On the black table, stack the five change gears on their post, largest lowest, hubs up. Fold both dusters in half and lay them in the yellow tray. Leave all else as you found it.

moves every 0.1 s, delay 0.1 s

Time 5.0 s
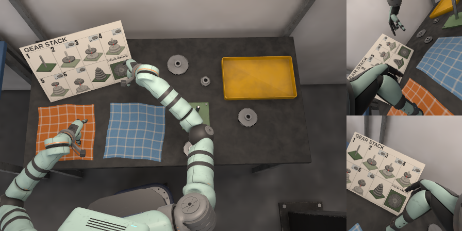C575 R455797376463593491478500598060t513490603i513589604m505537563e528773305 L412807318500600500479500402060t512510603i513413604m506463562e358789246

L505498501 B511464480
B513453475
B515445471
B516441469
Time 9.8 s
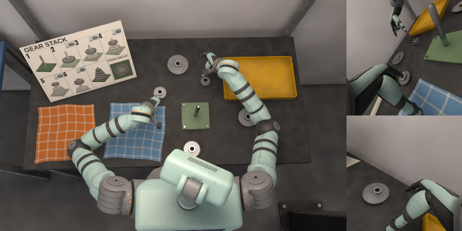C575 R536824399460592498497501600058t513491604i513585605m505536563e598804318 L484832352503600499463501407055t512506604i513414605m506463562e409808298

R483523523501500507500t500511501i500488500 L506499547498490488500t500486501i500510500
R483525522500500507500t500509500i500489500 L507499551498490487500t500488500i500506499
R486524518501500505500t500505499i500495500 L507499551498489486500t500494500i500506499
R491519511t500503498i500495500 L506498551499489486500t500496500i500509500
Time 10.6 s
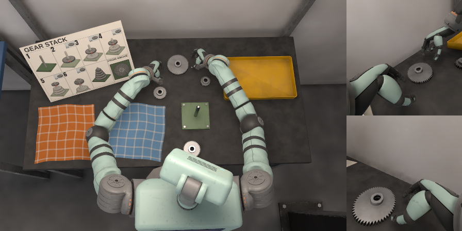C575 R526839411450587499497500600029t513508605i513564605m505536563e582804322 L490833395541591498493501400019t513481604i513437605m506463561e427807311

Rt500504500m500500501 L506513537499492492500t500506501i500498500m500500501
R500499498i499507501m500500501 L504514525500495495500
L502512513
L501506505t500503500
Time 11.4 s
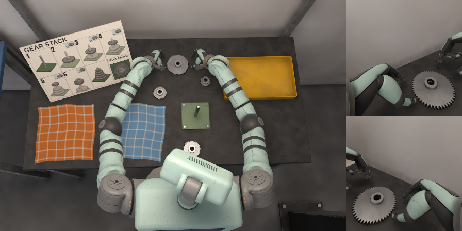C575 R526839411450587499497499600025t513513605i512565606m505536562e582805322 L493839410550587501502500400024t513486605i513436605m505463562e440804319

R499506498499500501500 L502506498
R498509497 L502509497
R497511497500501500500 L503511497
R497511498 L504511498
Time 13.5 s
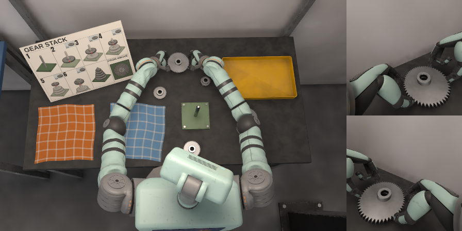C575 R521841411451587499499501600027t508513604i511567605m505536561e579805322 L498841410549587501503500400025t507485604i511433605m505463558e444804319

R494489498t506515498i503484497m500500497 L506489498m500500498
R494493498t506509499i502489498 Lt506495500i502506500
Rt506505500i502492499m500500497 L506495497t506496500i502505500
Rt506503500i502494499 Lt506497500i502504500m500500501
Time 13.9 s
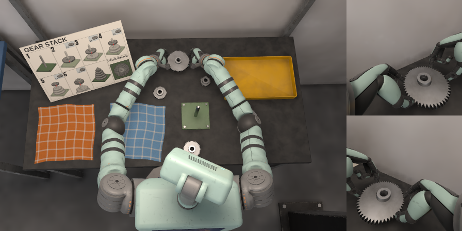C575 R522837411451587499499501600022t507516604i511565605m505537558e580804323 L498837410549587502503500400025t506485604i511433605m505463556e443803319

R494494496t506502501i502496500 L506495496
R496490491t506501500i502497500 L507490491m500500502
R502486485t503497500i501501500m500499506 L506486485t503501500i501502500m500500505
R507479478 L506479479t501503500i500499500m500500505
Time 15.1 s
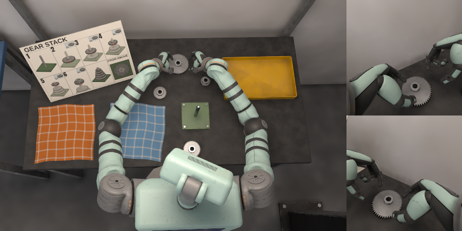C575 R523829403450587499498500600024t513514604i513565605m505536562e587807319 L502829402550587501503500400024t512486604i513436605m505463562e439805317

R503506506501500500500 L493505505
R505512511 L489510510501499500500
R506516515502501500500 L486515513
R506518514 L486517513502499500500
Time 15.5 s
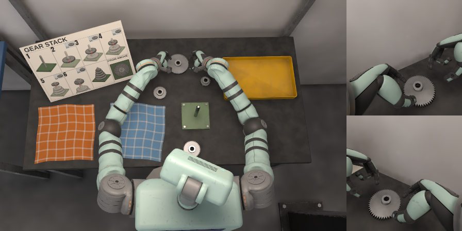C575 R524832406450586499498500600024t513514604i513565605m505536562e585806320 L499831405550587502503501400024t512486604i513436605m505463562e439805317

R505519511 L487517512
R503518506501500500500 L491518508
R500517502 L496518503
R499515500 L500516500
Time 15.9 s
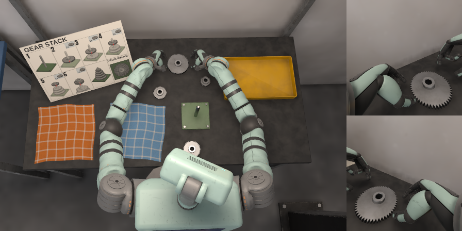C575 R526841411450586501498498600024t513514604i513565605m505536562e582806321 L494840410550586504504502400024t512486604i513436605m505463562e441805318

R497512499 L502514499
R494508498 L505510498
R493505498 L507505498
R492501498 L509501499
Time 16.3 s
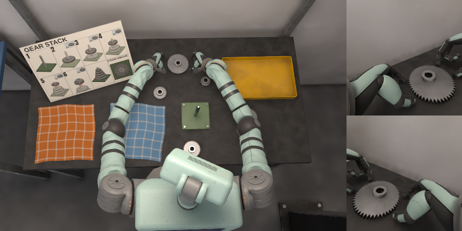C575 R524847411450586501498498600024t513514604i513565605m505536562e579807320 L494847411550586504504502400024t512486604i513436605m505463562e443806317

R491499498 L510499499
R490499498 L510499499
R489499498 L512499498t502500501
R488500499 L513500498t504499501
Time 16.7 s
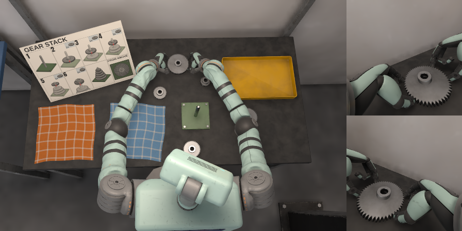C575 R522847411450587501499498600025t510514604i512566605m505536562e577807321 L497847411550587504504502400025t509486604i511434605m505463562e446806318

R487500499t506500502i502497501 L513501498t507499501i502503500
Rt508501502i502495501 L512501498t509499501i503505500
R489501497t511502502i503493501 Lt511499501i503507500
Rt513502501i504492500 Lt512499501
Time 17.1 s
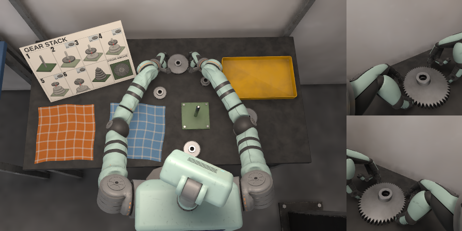C575 R520847412451587501499498600028t505513604i511570605m505536562e575806322 L498847411549587504505502400027t506486604i511431605m505463562e447805319

Rt514502501i504491500 L512501498t514498501i504508500
Rt515503501i504490500 Lt515498501i504509500
R489500497t516503501i504489500 L512500498t516497501i504510500
R489498497t518504500i505488499 L512498497t517497501
R489494497t519504500i505487499 L512494497t518496501i504511500
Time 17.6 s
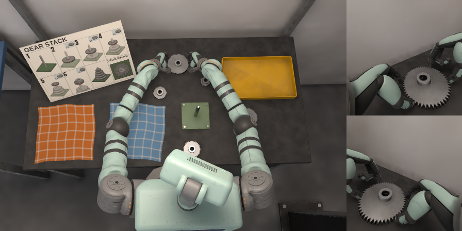C575 R521847412451587501499498600028t506512604i511569606m505536562e576806322 L498847411548587504505502400028t507488604i511432605m505463562e447805319

R489490497t520505500i505487499 L512490497t519495501i505511500
R489484496t520507500i505487499 L512484496t520494500i505511499
R489479495t522508499i505487499 L512478495t521492499i505511499
R488479495t522510499 L512479496t522491499
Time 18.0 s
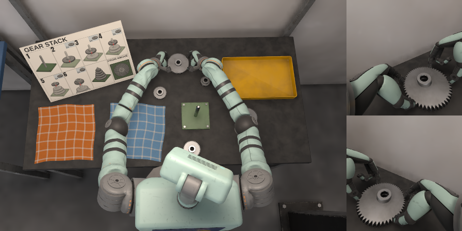C575 R521844412451587501499498600030t507510604i511567605m505536562e577806321 L498844411548588504505502400029t507490605i511434605m505463562e446805319

R488483496t523511498i505487498 L512483497t522490498i505511499
R488489497t524512498 L512488497t523489498
Rt524513497i505486498 Lt524488498
Rt524514497 Lt524487498i505512499
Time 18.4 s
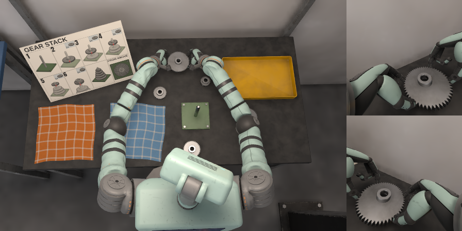C575 R521840412452587501499498600030t509509604i512566605m505536562e578805322 L498840411548588504504502400029t508490604i512434605m505463562e444804319

Rt524516497 Lt524486498
Rt524517497i504485498 Lt524485497
R488491492t525518496 L515491493t524484497
R489486487 L516486488t525484496i504513498
R491479480t525519496i504484498 L518479481t525483496
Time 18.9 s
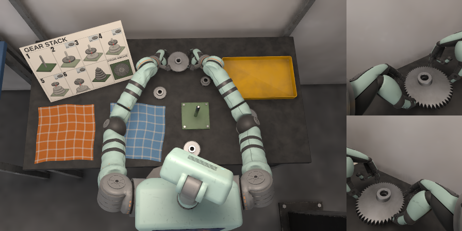C575 R521839411452588501499498600030t510510604i513567605m505536562e579806322 L498839411548588504504502400029t509490604i513434606m505463562e444804319

R493473475t526520496 L520473475i503514498
R494470472i504483497 L521470472t526482495
R494470471t526521495 L521470471i503515498
R494471471t525521495i503482497 L521470471t526481495
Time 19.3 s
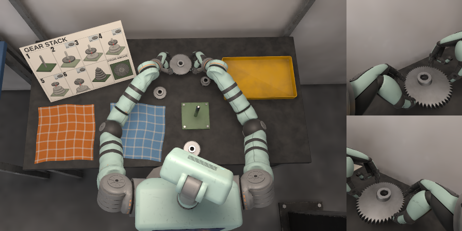C575 R524830403452588502499497600029t510511604i513567606m505536562e587809318 L500830402548588504504502400028t510489604i513433606m505463562e439807316

R494471471t525522494i503481497 L521470472i504516498
R494471471 L520471471i503517497e501499501
R495472470t525523494i504480497 L520472470t525480495e501498502
R495474469 L521473469
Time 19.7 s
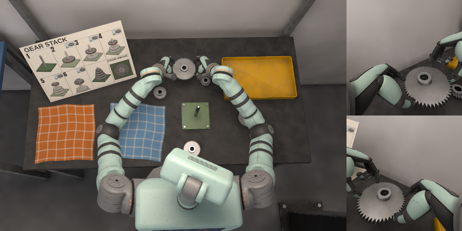C575 R527819392452588502499497600028t510511604i512567605m505536562e594810315 L504819391548588504504502400028t509488604i513433606m505463562e436808314

R496476468i504479496e511497497 L521474468t526479495i504518497
R496478466t524524494i504478496 L521477466t525479495
R497480465 L521480465
R497483464i504477496 L521483463t525478494i504519496
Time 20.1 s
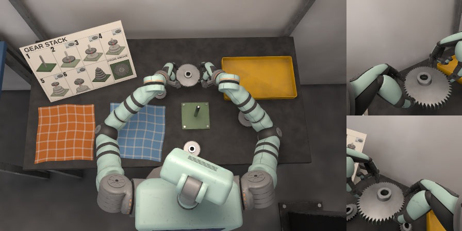C575 R531809380452588502499497600028t510512604i512568606m505536562e602808312 L508809379548588504504503400027t509488604i512433605m505463562e435808314

R498485463t524525493i504476495 L521485463t525477494
R498489462 L522488462i504520496
R498492462 L522491461
R499493461t524526493i504475495 L521492460t525476493i504521496
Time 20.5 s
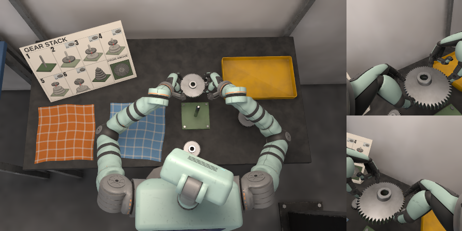C575 R535803365451587502499497600028t509512604i512568606m505536562e610807308 L512804365548588505504503400027t509488604i512433605m505463562e436809314

R499494461i504474494e510501490 L521494461
R498499465e507505489 L520499465t525475493
R496506470t524527492e504509487 L518505470i504522496
R493510480i505473493 L514508479t525475493i505522496
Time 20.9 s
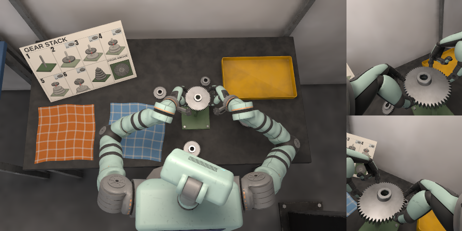C575 R540802351451587502499497600027t509512604i511567605m505536562e618807301 L517802350548587505504503400027t509488604i512433605m505463562e439811313

R490510489t524528492 L512509489t525474493i505523496
R489506495i506472493 L510506495
R488502496 L510502496t525474492i505524495
Rt524529491 Lt525474492
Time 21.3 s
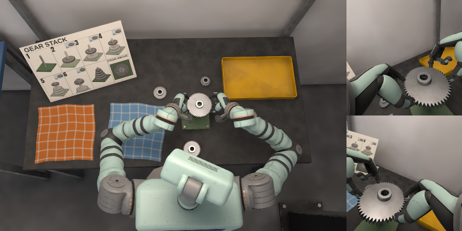C575 R541806346451587502499497600027t509512604i511567605m505536562e620810296 L518806346548587504504503400027t509487604i512433605m505463562e439814310

Ri505471492 Lt525473492i505525494
hold
R488500495i504470492 L510500496i505526494
R489502496i504469491 L509502496
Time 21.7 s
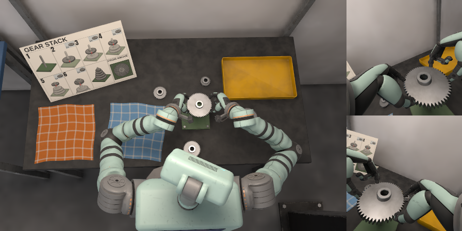C575 R541806346451587502500497600027t509513604i512567605m505536562e620810296 L518806346548587504504503400027t509487604i512433605m505463562e439815310

R489505496 L508504496
R489508496 L508506495t524473491i504527493
R490509496t524529490i506469490 L508508495
R490509496 L508509496i503528493
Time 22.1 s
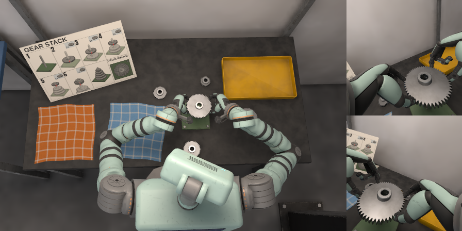C575 R541809346451587502499497600026t509513604i511566605m505536562e620812294 L518809346548587504504502400026t510487604i513433606m505463562e438816309

R489510496i505469490 L508510496t523473491
R488513496i503468490 L509512496i504528492
R489518496 L509518497i505528492
R489523496 L509524497i505529492
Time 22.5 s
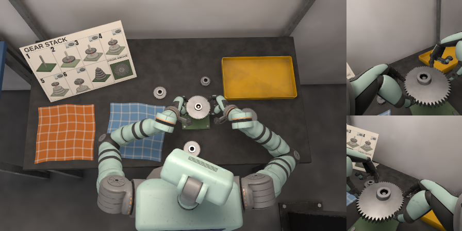C575 R542815346451587502499497600025t511514604i513565605m505536562e619815291 L517815346548587504504502400026t510487604i512433605m505463562e437818306

R489527496 L509526497
R489528496t521527491 L509527496t523474492
R489527496 L509526496i505529492
R489527497t521526492 L509526496
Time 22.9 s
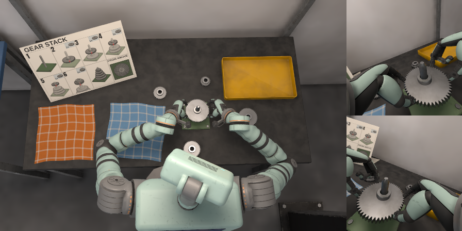C575 R542827346451587502499497600025t511513604i512564605m505536562e618821282 L517827346548588504504502400026t510487604i512434605m505463562e433822300

R489527497 L509526496t522475492i504530491e499506491
R488527496t521526492 L510527496t521475493e499505492
R488524496t521525493 L510523496
R489518497 L510517496t521475493
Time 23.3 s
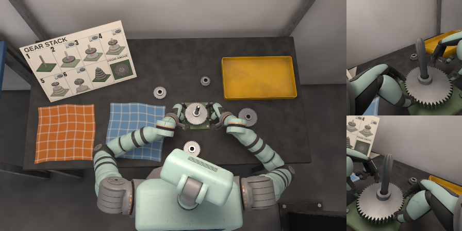C575 R542840346452587502499497600024t511513604i511564605m505536562e617825275 L517840346548588504504502400026t511487604i514434606m505463562e430824296

R489511497 L510510496t521476493
R488506496t520524494 L510504496i503530490
Ri505472491 L510501496t520476493
Lt520476494
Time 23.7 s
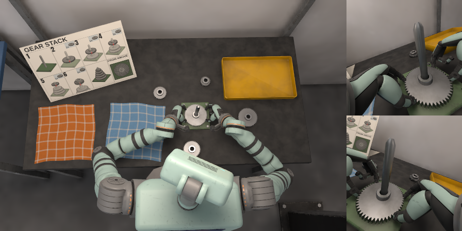C575 R542844346452587502499497600025t511513604i512563605m505536562e616826272 L517844346548588505504503400026t511488604i513435605m505463562e429825293

Rt520523494
Ri506473491
R489500496i506473492 Lt519477494
R491499496500500502500t519523494 L507500496500500499500
R494497496500499501500t517523494 L503499496
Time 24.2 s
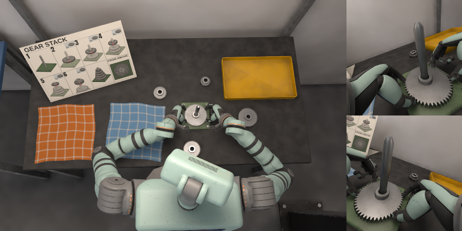C575 R543845346452588502500497600025t514513605i516563606m505536562e616826272 L517844346548588505504503400026t512489605i513436605m505463562e429825293

R498496495t515522494i500474491 L498498496500500499500i504528491
R502495495t513521495i499474492 L494496496t515477494i503525492
R503493496t510515496i499482494 L493493496t512482496i502516495
R503490497t508510497i499489496 L494490497t510488497i501506498
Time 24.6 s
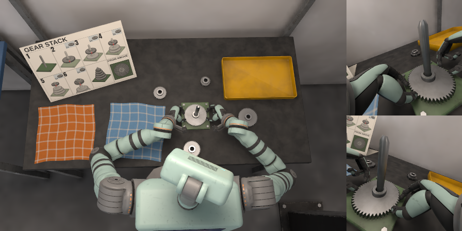C575 R545844346452588502499497600010t522521604i519551603m505536562e618825271 L514844345548588505504503400005t520478603i516458600m505463562e427825292

R508484499t498499500i498508502 L489484499t500503501i498479506e491492505
R516476500t490485503i497521505 L483475500500500500500t490515503i497474506
R525473499500501498500t488483503i496522504 L485473494500505501500t488517503i497478504
R534476497500503497500t490487502i497515502e523478494 L492477486500511502500t489513501
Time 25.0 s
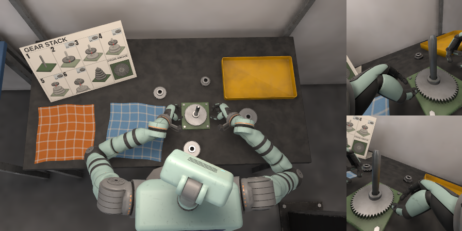C575 R550836346451587502499497600014t521521604i516557604m505536562e623820272 L509836344548587504503503400016t521479604i514439605m505463562e422822293

R542485496499505496500t493493500i497507500e523478485 L499485482501515502500
R547495494498506494500 L505493480501517502500
R548502494498506493500i499501500 L508497480501517503500
R548504494499507493500 L509499480501517503500
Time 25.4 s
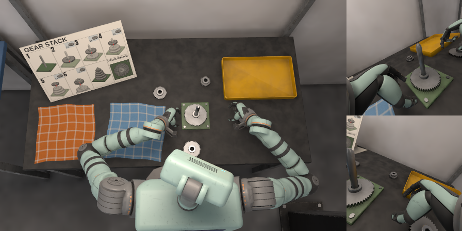C575 R569832344458591504506499600028t513511604i513568605m505536562e633810266 L509831336545589495480504402028t513489604i513432605m505463562e417817296

R544508495499506494500 L509500480500518502500
R538513496499504495500 L509500479500518502500
R528515497499503497500 L509500480501518503500
R516514497e497505489 L509501480501518503500
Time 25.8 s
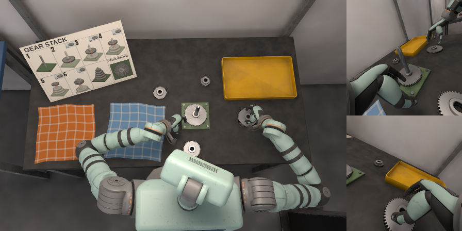C575 R588837343465594505514500599029t512511604i513568605m505536562e639803255 L514832327538591485455504411029t513489604i513432605m505463562e415814298

R507509498 L509500480500517502500
L508500479500517502500
L509500479501518502500
L510502478501518503500
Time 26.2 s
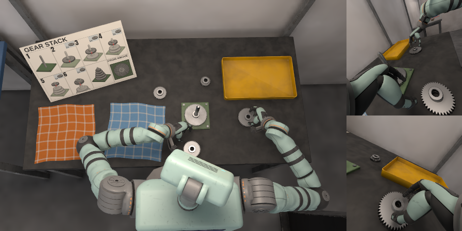C575 R591840342466594505514500599029t512511604i513568605m505536562e638804251 L518833318529593477433503426029t513489604i513432605m505463562e417811302

L511507477500517503500
L511511475500516502500
L509513479501512501500
L505513486501506501500
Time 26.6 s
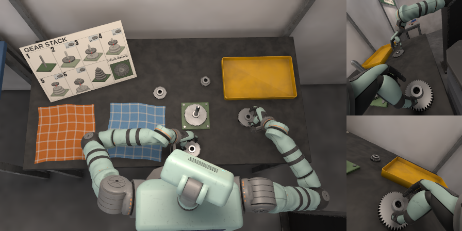C575 R591840342466594505515500599029t512511604i513568605m505536562e638804251 L522837308519594472417501445029t513489604i513432605m505463562e421811305

L502508492
L500502497
hold
hold
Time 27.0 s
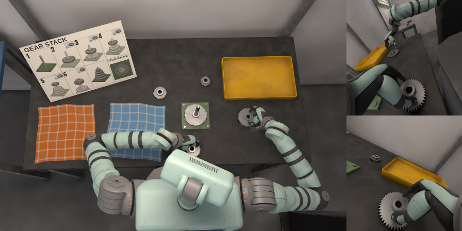C575 R591840342466594505515500599029t512511604i513568605m505536562e638804251 L523840306518594471415500448029t513489604i513432605m505463562e423813304

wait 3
R498498499
L498498499
hold
L499499499
